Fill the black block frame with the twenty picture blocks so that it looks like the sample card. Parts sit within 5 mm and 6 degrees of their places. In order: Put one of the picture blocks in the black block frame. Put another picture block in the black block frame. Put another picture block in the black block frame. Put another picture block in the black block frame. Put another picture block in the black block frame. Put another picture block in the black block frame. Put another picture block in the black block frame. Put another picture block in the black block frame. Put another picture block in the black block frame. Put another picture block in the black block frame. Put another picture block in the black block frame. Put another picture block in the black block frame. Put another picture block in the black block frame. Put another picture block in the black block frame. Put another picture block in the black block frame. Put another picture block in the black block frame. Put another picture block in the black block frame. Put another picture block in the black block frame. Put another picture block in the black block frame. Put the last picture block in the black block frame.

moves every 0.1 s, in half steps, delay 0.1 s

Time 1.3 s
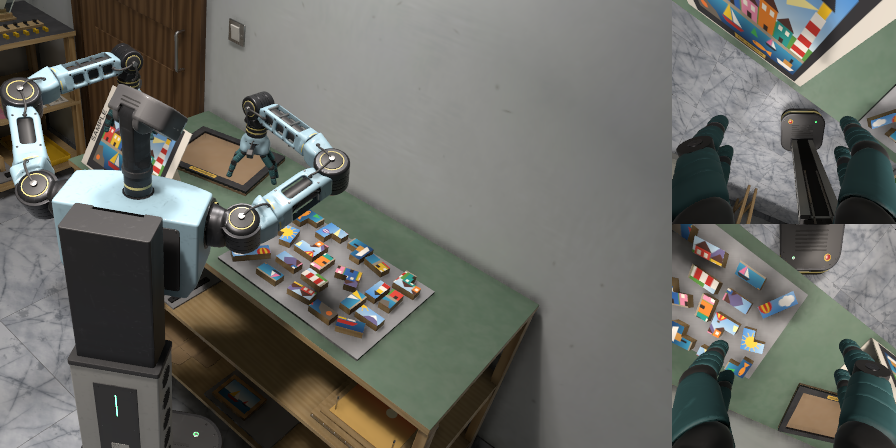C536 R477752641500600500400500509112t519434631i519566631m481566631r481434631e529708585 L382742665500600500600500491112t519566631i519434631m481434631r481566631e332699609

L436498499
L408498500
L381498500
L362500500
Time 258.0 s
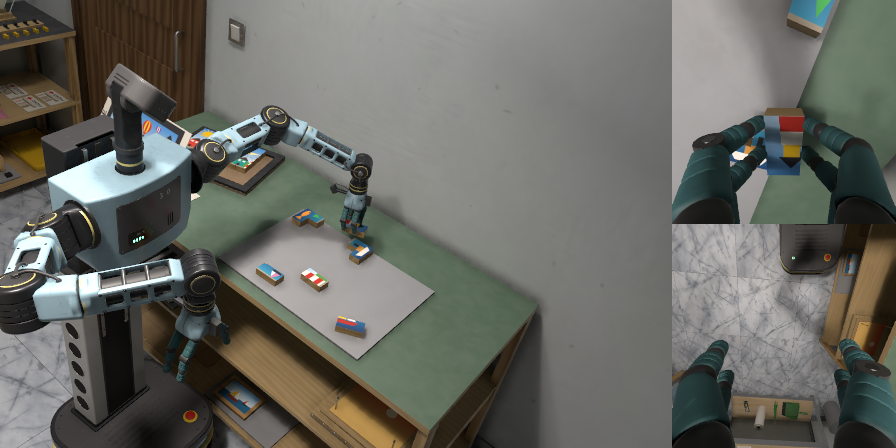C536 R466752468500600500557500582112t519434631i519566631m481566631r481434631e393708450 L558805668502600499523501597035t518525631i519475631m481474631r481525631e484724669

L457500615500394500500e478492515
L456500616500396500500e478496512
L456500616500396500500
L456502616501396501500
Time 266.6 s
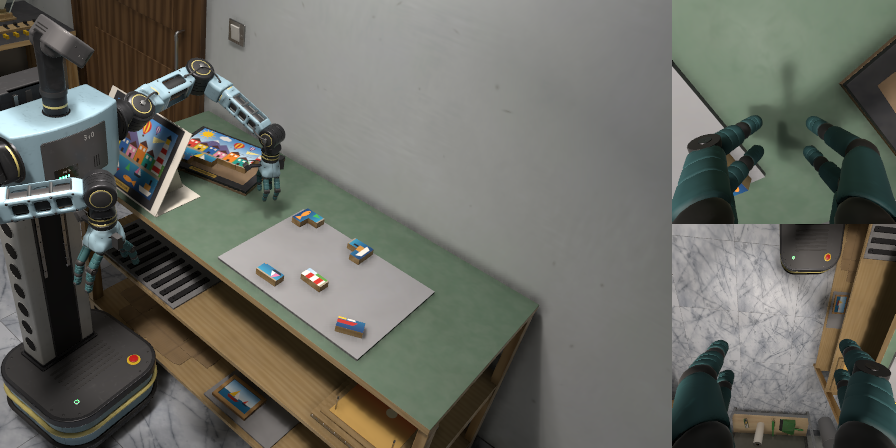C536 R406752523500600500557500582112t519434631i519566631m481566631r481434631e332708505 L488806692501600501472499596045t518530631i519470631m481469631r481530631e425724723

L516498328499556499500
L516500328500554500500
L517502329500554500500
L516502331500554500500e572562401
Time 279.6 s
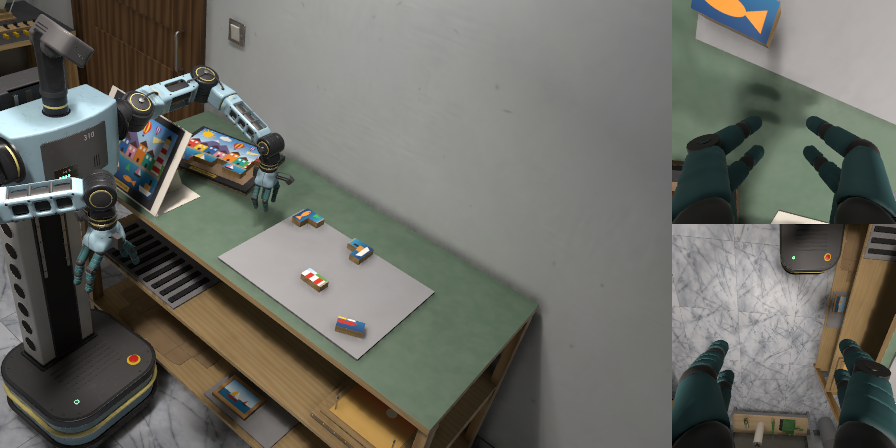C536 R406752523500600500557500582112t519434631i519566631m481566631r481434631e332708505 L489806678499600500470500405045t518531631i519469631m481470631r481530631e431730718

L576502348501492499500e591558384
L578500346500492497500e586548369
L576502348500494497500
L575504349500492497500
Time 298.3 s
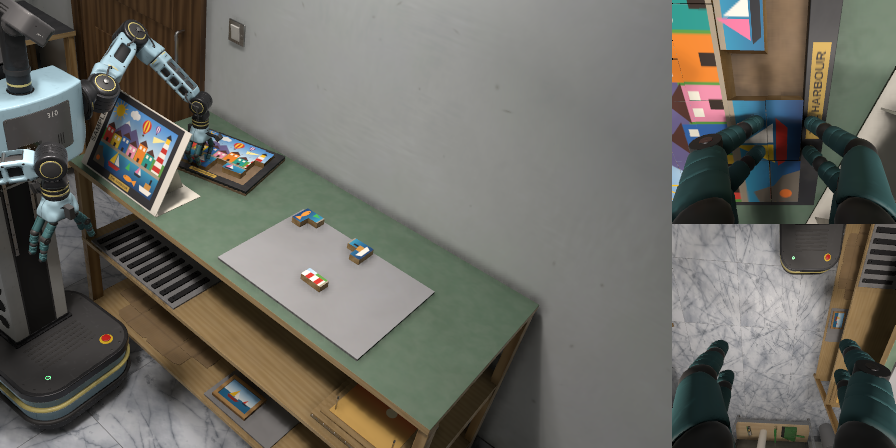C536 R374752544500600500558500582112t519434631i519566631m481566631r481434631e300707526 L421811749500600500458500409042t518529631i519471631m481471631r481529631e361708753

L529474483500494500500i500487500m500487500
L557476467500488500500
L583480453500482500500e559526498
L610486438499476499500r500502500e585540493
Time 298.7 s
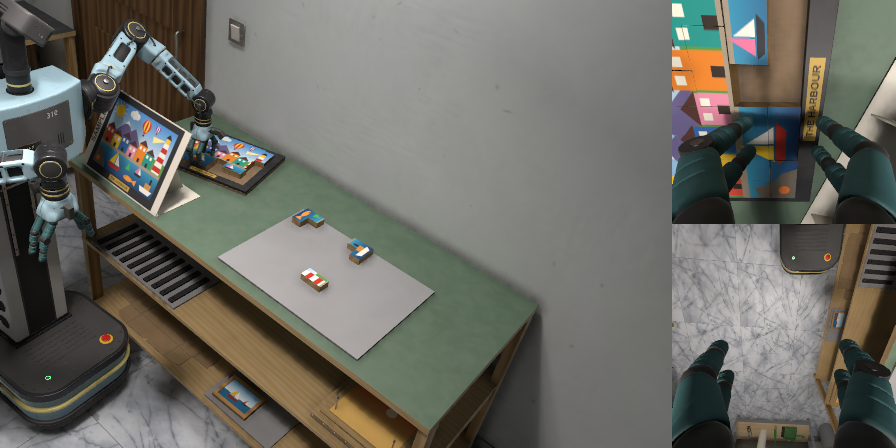C536 R374752544500600500558500582112t519434631i519566631m481566631r481434631e300707526 L426808746499600500461500408067t518542631i519459631m481459631r481541631e366709753

L628490428500472497500e602550484
L640494423500470497500e612558475
L643496420501470499500e619566462
L644498419501470499500
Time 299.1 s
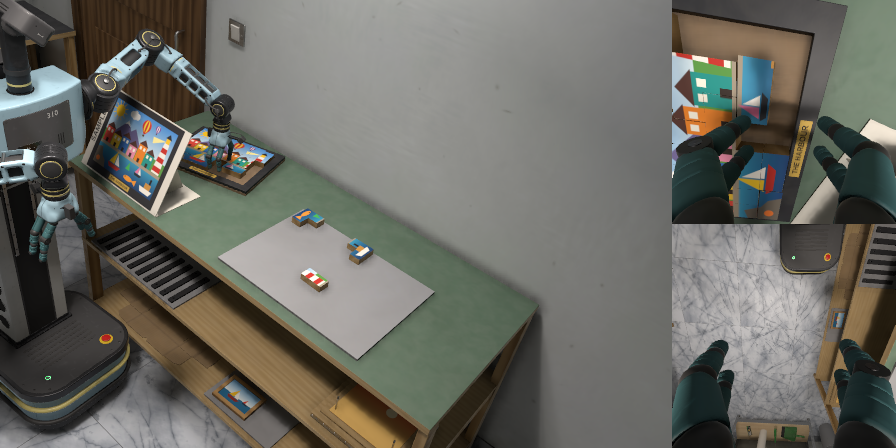C536 R374752544500600500558500582112t519434631i519566631m481566631r481434631e300707526 L446807736499600500475500403069t518542631i519458631m481458631r481542631e382718750

L644498416501470499500
L644500416500470497500
L643504417500470497500
L631508426500472497500
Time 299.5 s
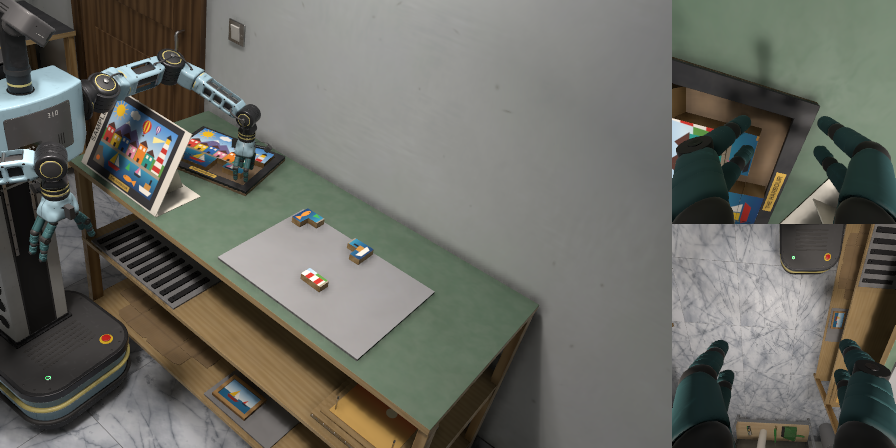C536 R374752544500600500558500582112t519434631i519566631m481566631r481434631e300707526 L472807722499600499493499400069t518542631i519458631m481458631r481542631e401729739

L614510434501476496500
L586510447503482497500
L559510463503488497500
L533506479503492497500
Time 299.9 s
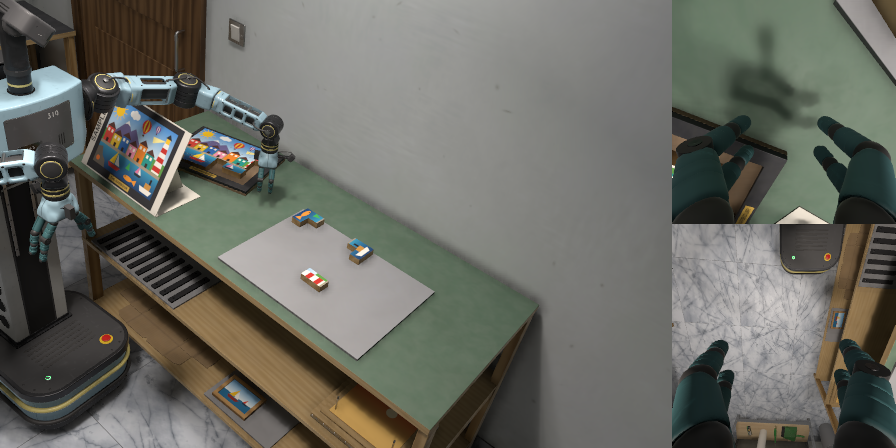C536 R374752544500600500558500582112t519434631i519566631m481566631r481434631e300707526 L488809713499600499504499400069t518542631i519458631m481458631r481542631e414737722

hold
L504500499
hold
hold
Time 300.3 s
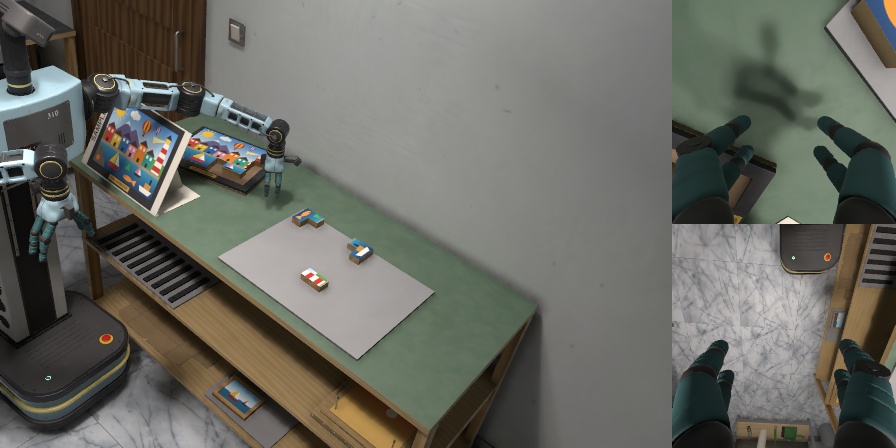C536 R374752544500600500558500582112t519434631i519566631m481566631r481434631e300707526 L490809712499600500506500400069t518542631i519458631m481458631r481542631e416738719

hold
hold
B506500500
B516499500
B528498501
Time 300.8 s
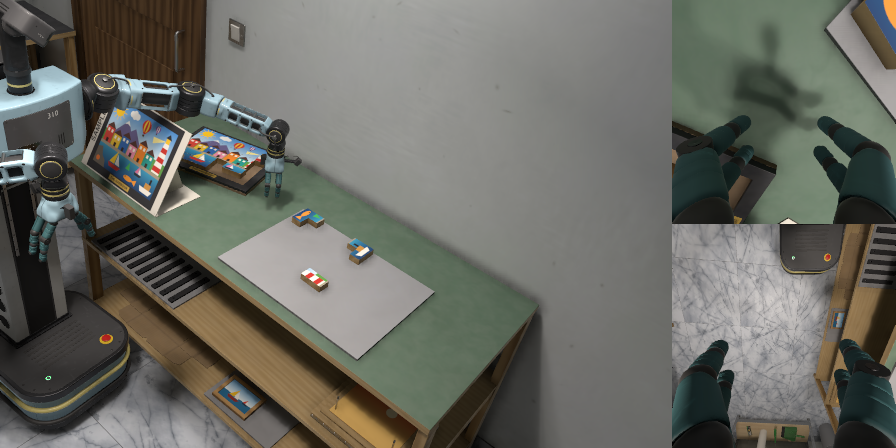C536 R375751543500600500558500582112t519434631i519566631m481566631r481434631e302707525 L492809711500600500506500400069t518542631i519458631m481458631r481542631e418738717

B538497501
B546496501
B551496501
B552496501
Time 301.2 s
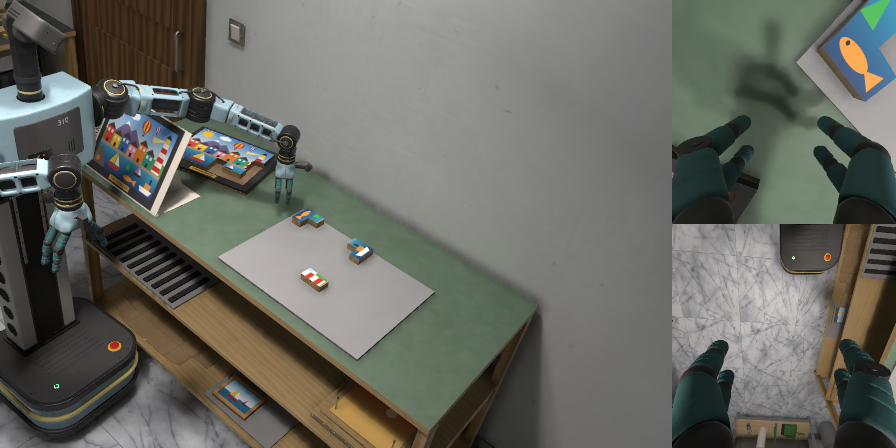C536 R388752532500600500557500582112t519434631i519566631m481566631r481434631e316707513 L504809701500600500506500400069t518542631i519458631m481458631r481542631e432738706

B550496501
B546497501
B539497501
B529498501
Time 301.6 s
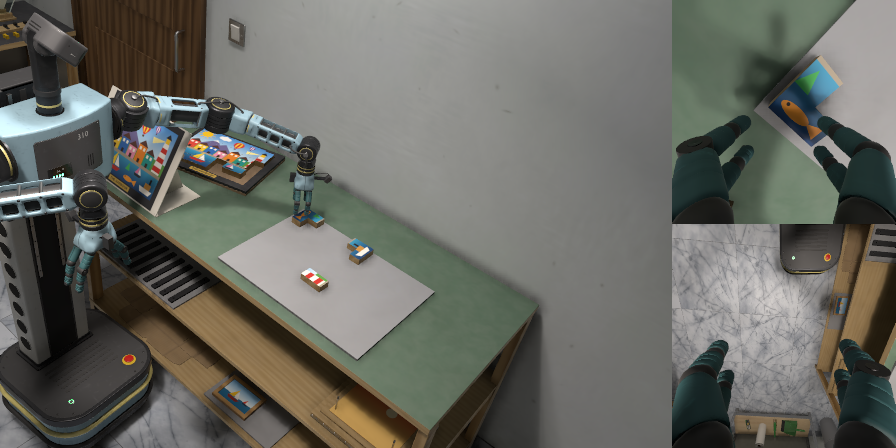C536 R406752518499600500557500582112t519434631i519566631m481566631r481434631e331707501 L522809687500600500507500400069t518542631i519458631m481458631r481542631e446738695

B518499500
hold
hold
hold
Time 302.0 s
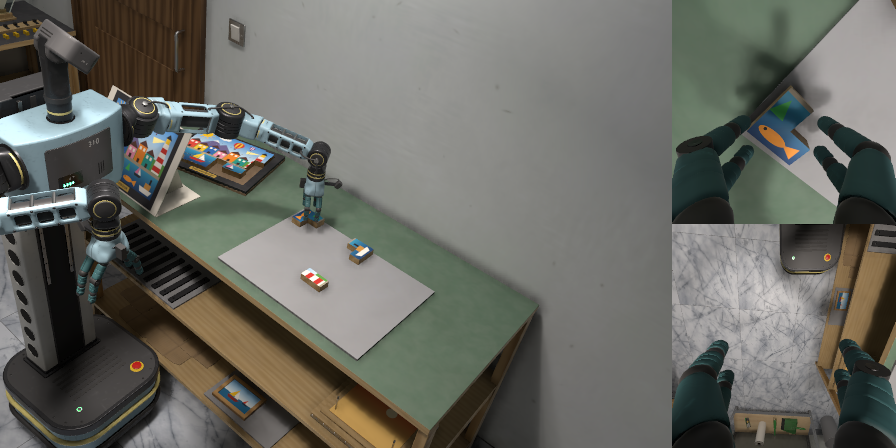C536 R409752516500600500557500582112t519434631i519566631m481566631r481434631e335707498 L525809685500600500507500400069t518542631i519458631m481458631r481542631e450738692

hold
hold
hold
hold
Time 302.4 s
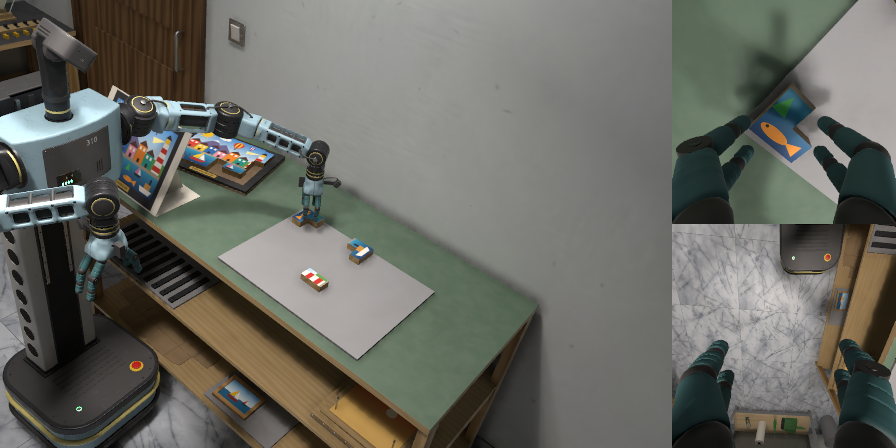C536 R409752516500600500557500582112t519434631i519566631m481566631r481434631e335707498 L525809684500600500507500400069t518542631i519458631m481458631r481542631e450738691

hold
hold
hold
hold
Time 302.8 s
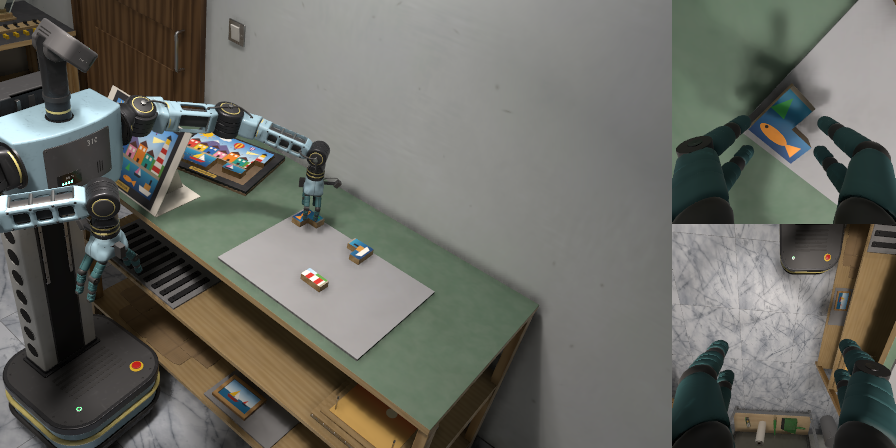C536 R409752516500600500557500582112t519434631i519566631m481566631r481434631e335707498 L525809685500600500507500400069t518542631i519458631m481458631r481542631e450738692

hold
hold
hold
L496500499
L496506499
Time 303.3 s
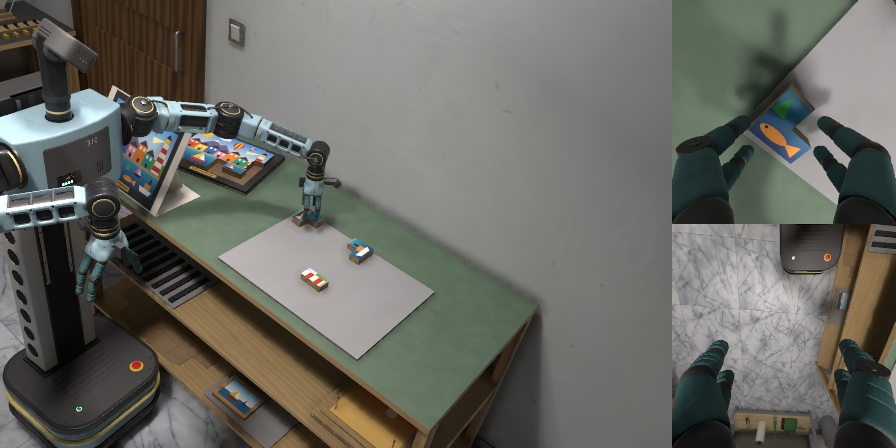C536 R409752516500600500557500582112t519434631i519566631m481566631r481434631e335707498 L525809684500600500507500400069t518542631i519458631m481458631r481542631e450738692

L493510498
L493512498
L494514500500498500500
L494514500
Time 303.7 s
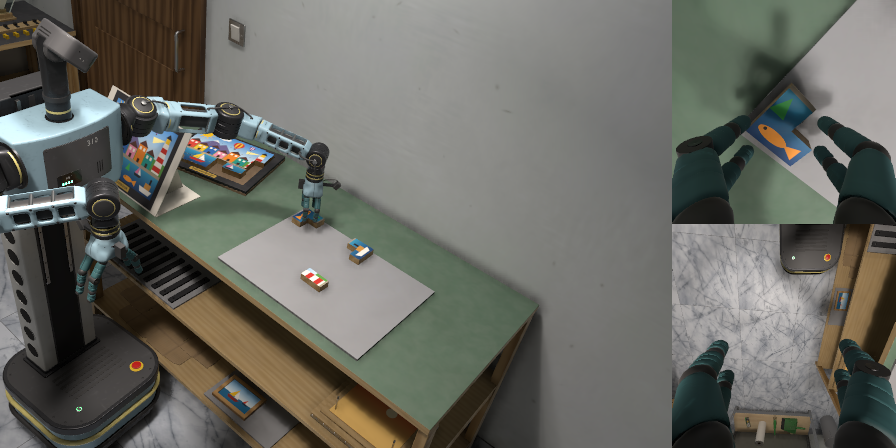C536 R409752516500600500557500582112t519434631i519566631m481566631r481434631e335707498 L524811684500600500507500400069t518542631i519458631m481458631r481542631e450739692

L496514499
L496512499
L497512500
L497514500
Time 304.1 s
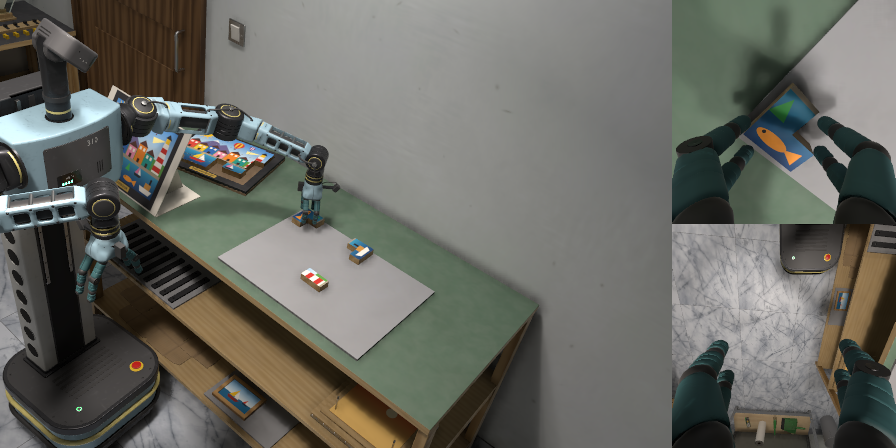C536 R409752516500600500557500582112t519434631i519566631m481566631r481434631e335707498 L524814684500600500508500400069t518542631i519458631m481458631r481542631e450740691

L497512500
hold
hold
hold
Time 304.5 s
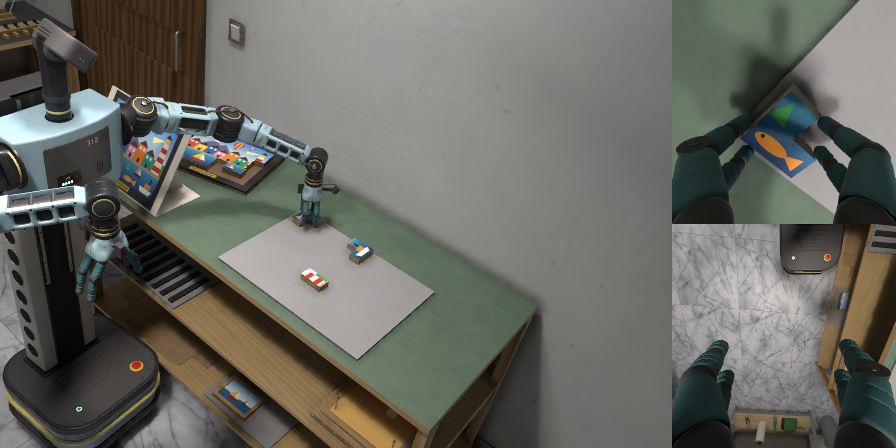C536 R409752516500600500557500582112t519434631i519566631m481566631r481434631e335707498 L524816684500600500508500400069t518542631i519458631m481458631r481542631e450741690

Lt500488500i500512500m500512500r500488500
hold
Lt500489500i500511500m500511500r500489500
Lt500499500i500504500m500504500r500496500
Lt500496499i500510498m500510498r500490498
Lt500493499i500515498m500515498r500485498
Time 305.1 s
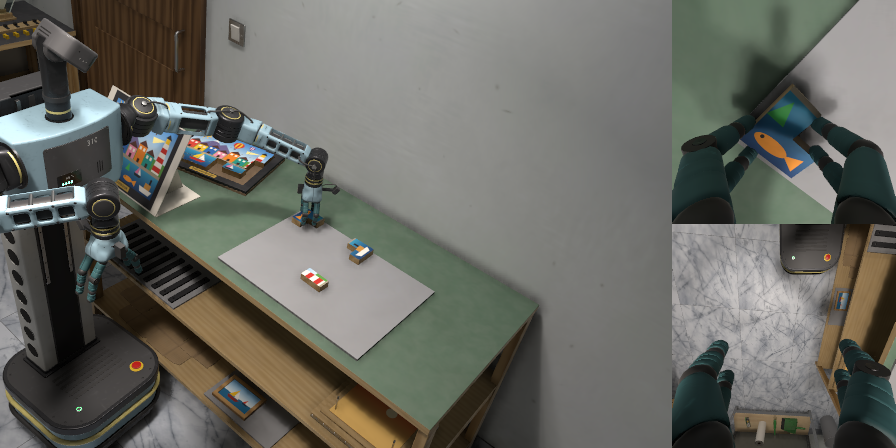C536 R409752516500600500557500582112t519434631i519566631m481566631r481434631e335707498 L524816684500600500508500400056t518536631i519463631m481464631r481536631e450741690

hold
Lr500486498
Lt501492499i500513498m500513498
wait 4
L496496499
hold
hold
hold
L496484501
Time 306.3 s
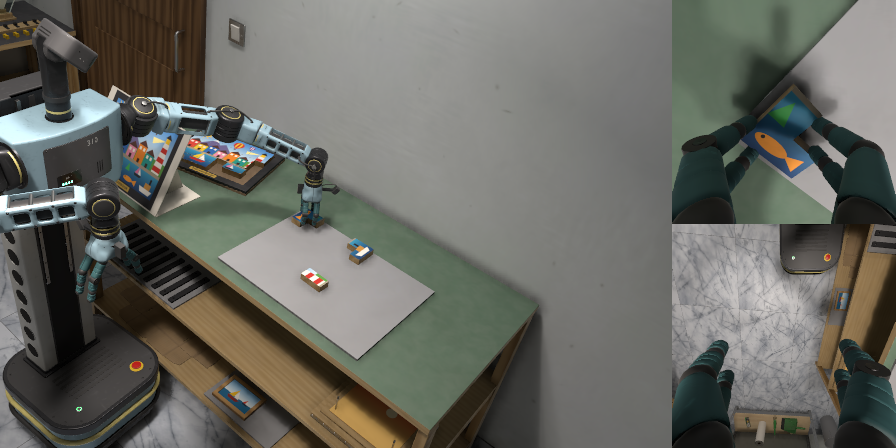C536 R409752516500600500557500582112t519434631i519566631m481566631r481434631e335707498 L524816684500600500508500400055t518535631i519464631m481464631r481536631e450741690

L496472501
L497454500
L494444500
L484446507500492500500
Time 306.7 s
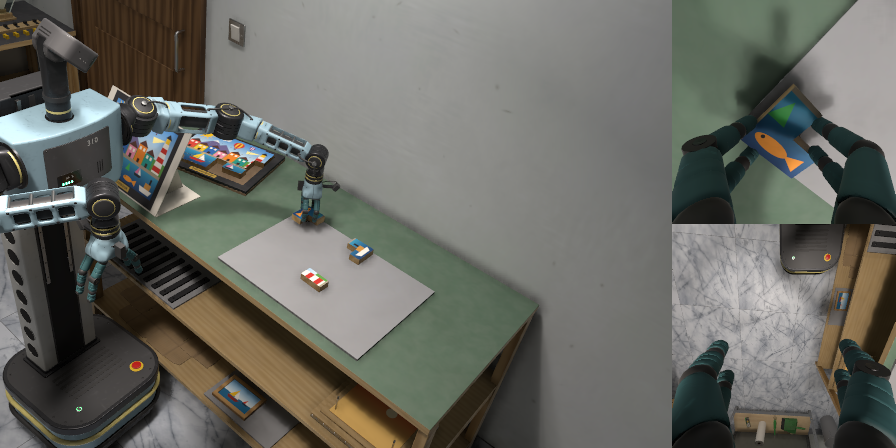C536 R409752516500600500557500582112t519434631i519566631m481566631r481434631e335707498 L524810684500600500508500400055t518535631i519464631m481464631r481536631e449739692

L470458518500480500500
L447472534500460500500
L423480549500442500500
L400486566500426500500
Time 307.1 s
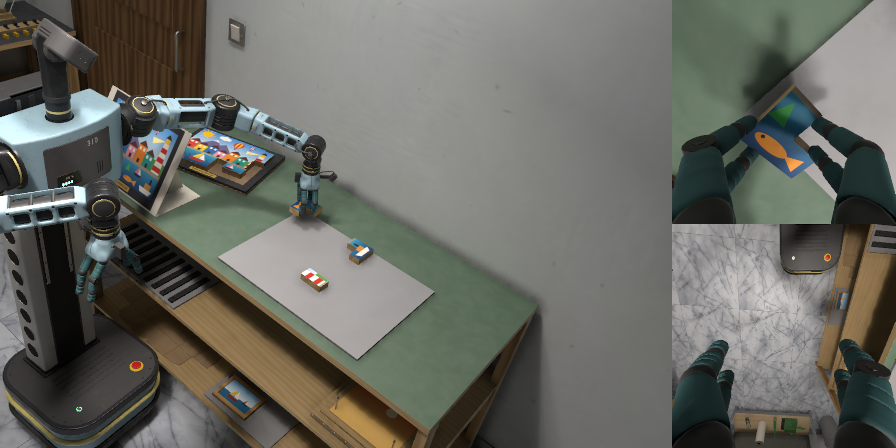C536 R409752516500600500557500582112t519434631i519566631m481566631r481434631e335707498 L518805689500600501524500403055t518535631i519464631m481464631r481536631e444734702

L383488574499414501500
L372492581499408501500
L371494582499404501500
L370496584499402501500e397432560
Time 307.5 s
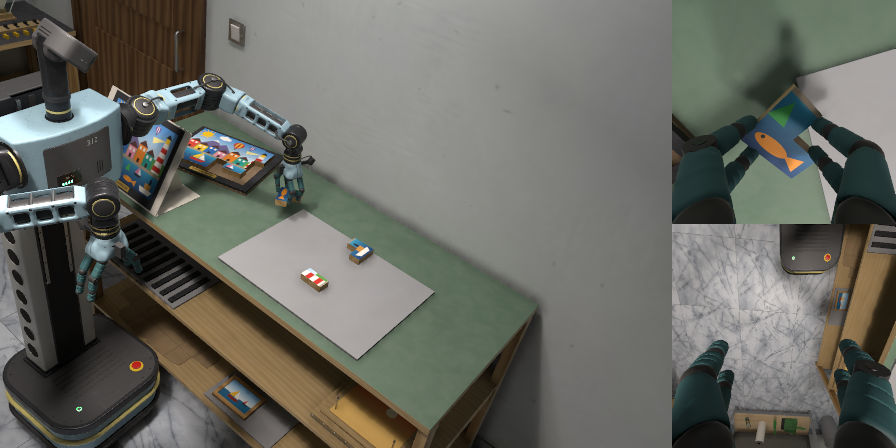C536 R409752516500600500557500582112t519434631i519566631m481566631r481434631e335707498 L500804700501600501565500424055t518535631i519464631m481464631r481536631e429724716

L370498584499402501500
L368500585499402501500
L368502585497402503500
L371502585499402501500
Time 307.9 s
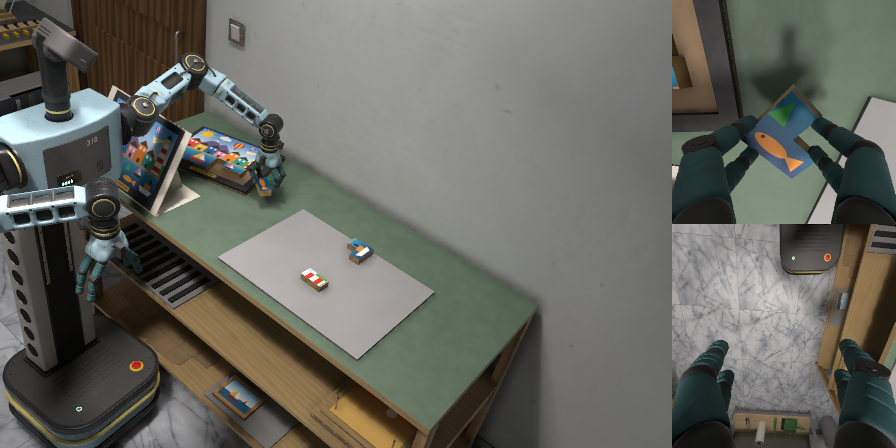C536 R409752516500600500557500582112t519434631i519566631m481566631r481434631e335707498 L480804713501600501594499467055t518535631i519464631m481464631r481536631e412713723

L372502584499402501500e408450511
L382502577499410501500e415462507
L395504567499422501500
L420506552499440501500
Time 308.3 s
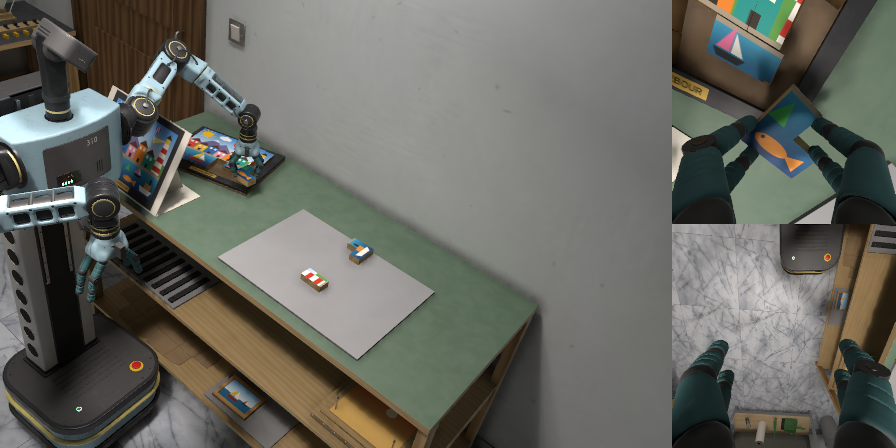C536 R409752516500600500557500582112t519434631i519566631m481566631r481434631e335707498 L460805727501600500598499521055t518535631i519464631m481464631r481536631e398706724

L441506537499458501500
L466504522500476500500
hold
L491500503501496501500
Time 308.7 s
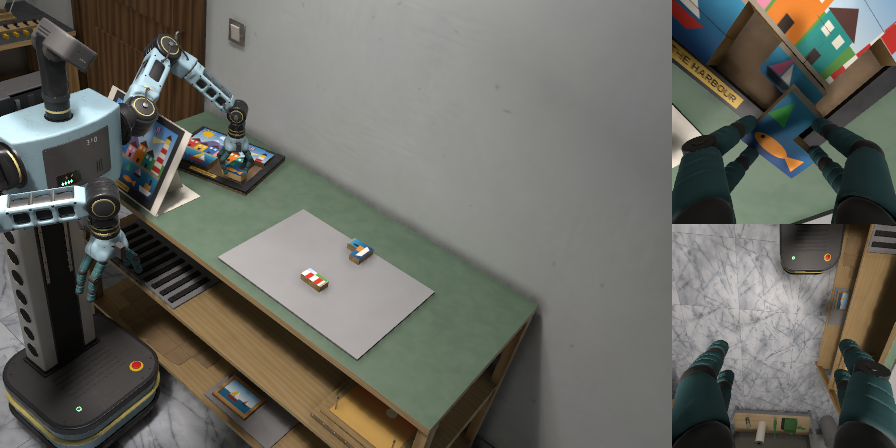C536 R409752516500600500557500582112t519434631i519566631m481566631r481434631e335707498 L455806730501600500594499534055t518535631i519464631m481464631r481536631e394704724

hold
hold
hold
B499500500
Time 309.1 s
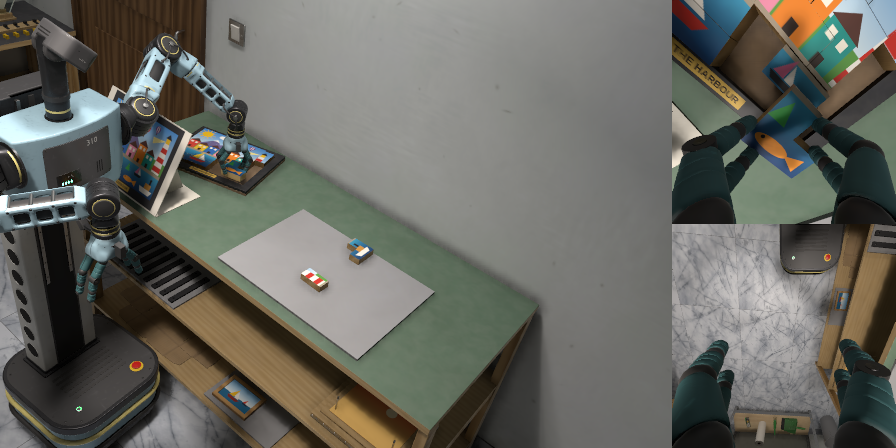C536 R409752516500600500557500582112t519434631i519566631m481566631r481434631e335707498 L454806730500600500594500535055t518535631i519464631m481464631r481536631e394704724

B490500500
B475501501
B462502501
L489496508 B456502501
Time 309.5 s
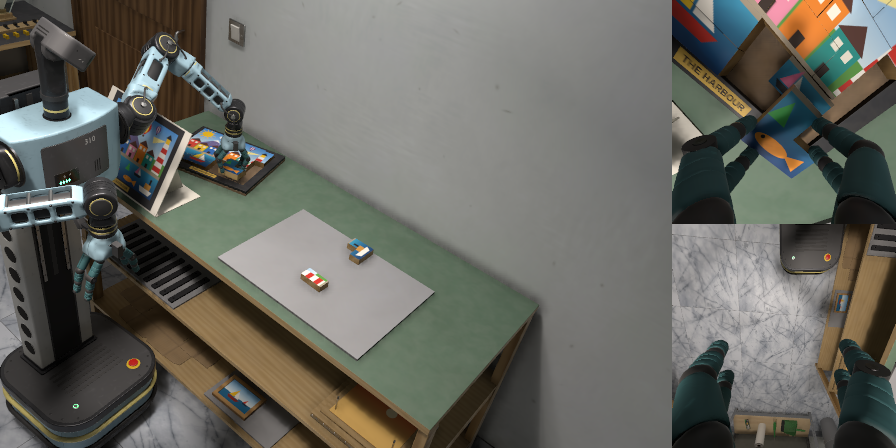C536 R403753521499600500557500582112t519434631i519566631m481566631r481434631e328707503 L448806735499600501594500535055t518535631i519464631m481464631r481536631e386704730

B461502501
B474501500
hold
hold
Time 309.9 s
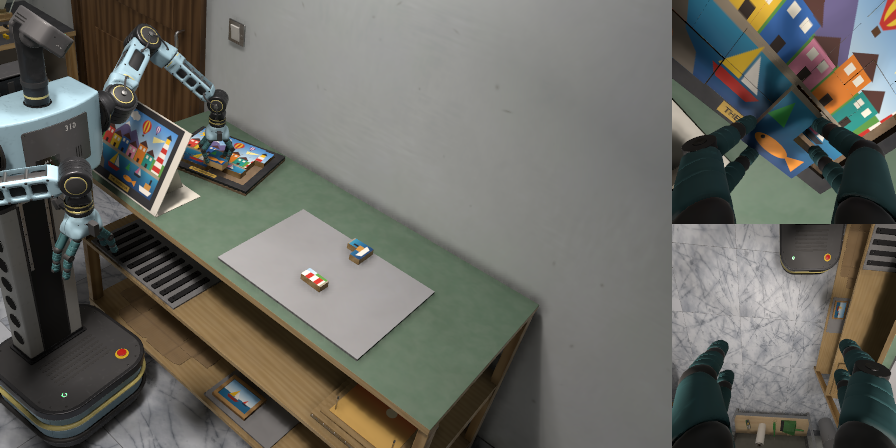C536 R392751530500600500557500582112t519434631i519566631m481566631r481434631e319707510 L437806744500600500594500535055t518535631i519464631m481464631r481536631e378704737

hold
hold
hold
hold
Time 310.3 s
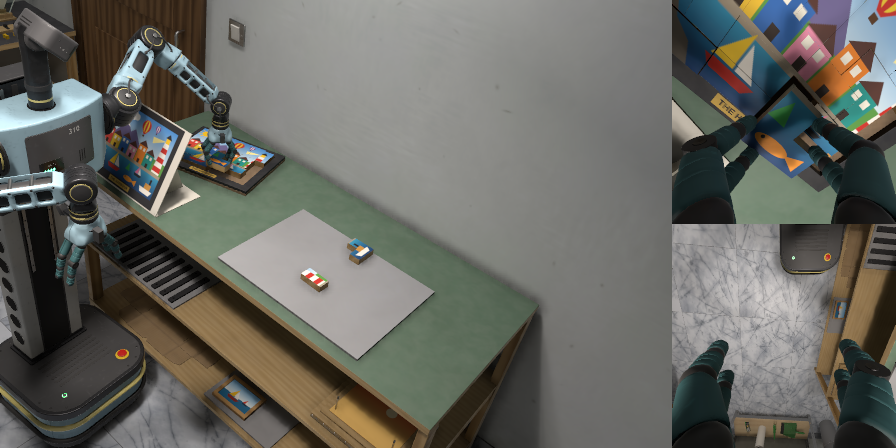C536 R394752528500600500557500582112t519434631i519566631m481566631r481434631e320707510 L438806743500600500594500535055t518535631i519464631m481464631r481536631e378704736

hold
hold
hold
L499502499
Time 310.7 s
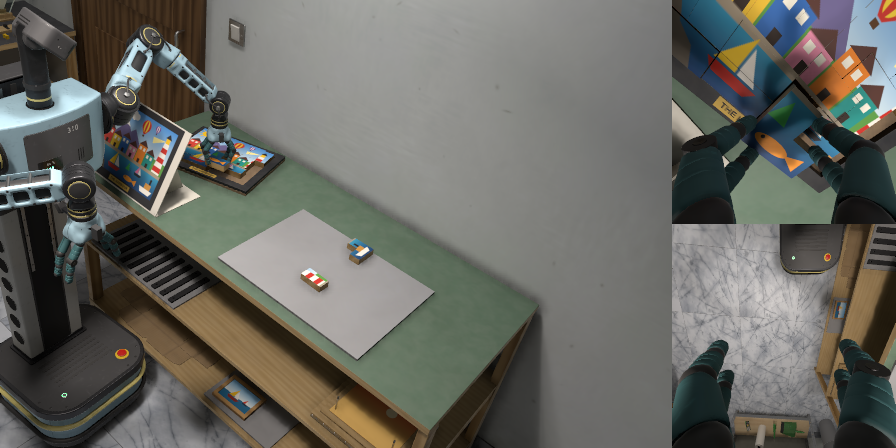C536 R394752528500600500557500582112t519434631i519566631m481566631r481434631e320707510 L439806743500600500594500535055t518535631i519464631m481464631r481536631e378704736

L500506500
L501510499
L504512499
L501512499
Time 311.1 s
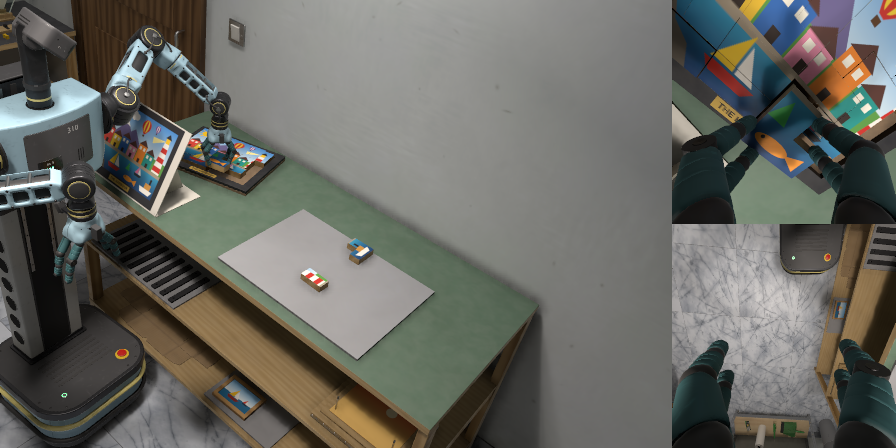C536 R393752528500600500557500582112t519434631i519566631m481566631r481434631e320707510 L439807743500600500594500535055t518535631i519464631m481464631r481536631e379705737

L500512500
L497512500
L497512500
L497512500
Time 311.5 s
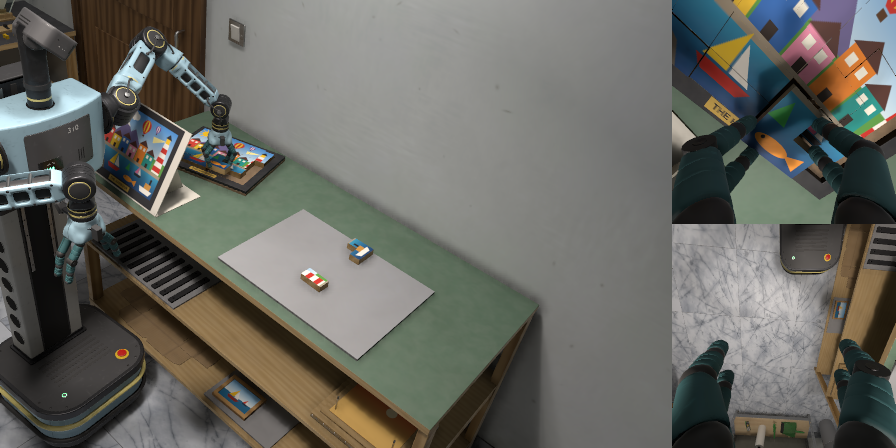C536 R393752528500600500557500582112t519434631i519566631m481566631r481434631e320707510 L439809743500600500594500535055t518535631i519464631m481464631r481536631e380706737

L497512500
L496510504
L494504508
L494500511
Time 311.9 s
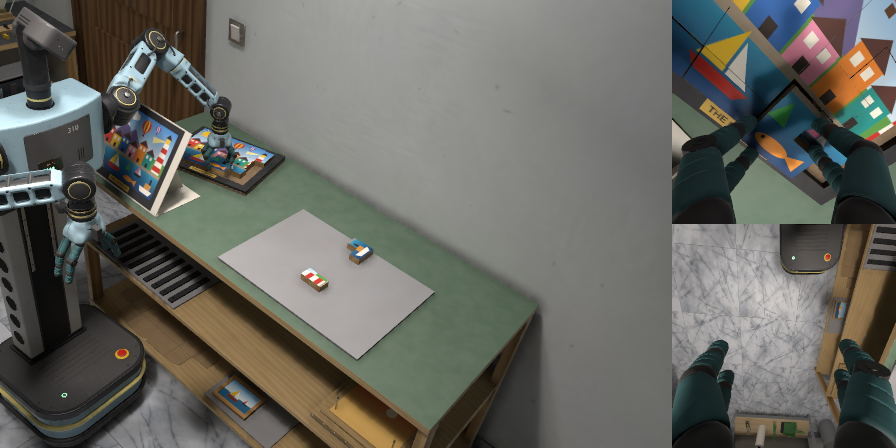C536 R394752528500600500557500582112t519434631i519566631m481566631r481434631e320707510 L439811744500600500594500535055t518535631i519464631m481464631r481536631e381706737

L496500510
hold
hold
L499500501
hold
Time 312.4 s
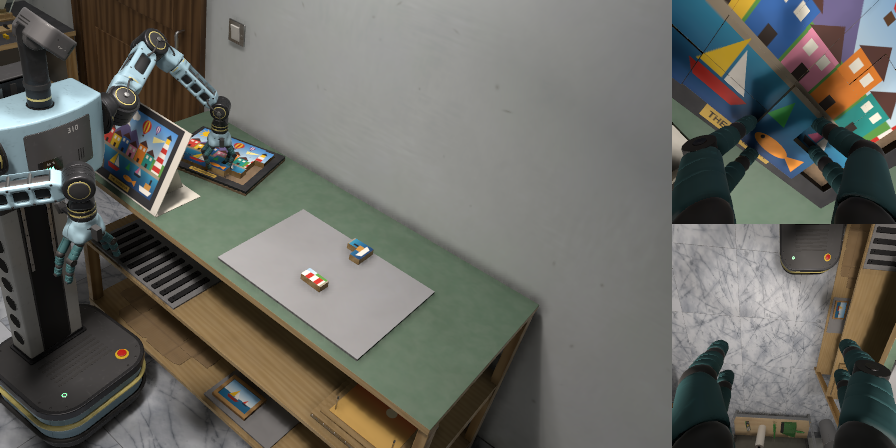C536 R393752528500600500557500582112t519434631i519566631m481566631r481434631e320707510 L439812744500600500594500535055t518535631i519464631m481464631r481536631e381707737

L499500499
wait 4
Lt501495499i499508499m499508499r499492499
Lt500499500i500501500m500501500r500499500
Lt500502500i500498500m500498500r500502500
Lt500504500i500496500m500496500r500504500
Lt500504500m500496500r500504500
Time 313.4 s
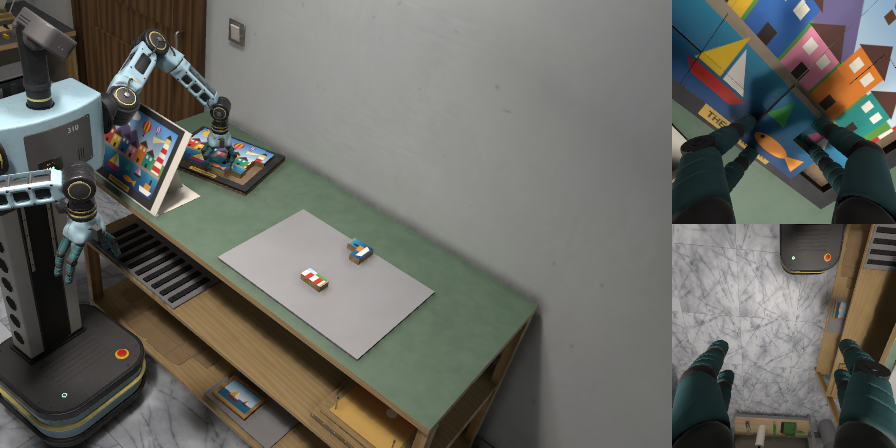C536 R393752528500600500557500582112t519434631i519566631m481566631r481434631e320707510 L439812744500600500594500535059t518537631i519462631m481462631r481538631e381707737

hold
Lm500499500
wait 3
L497492500
L497484497t501495500i500505500m500505500r500494500
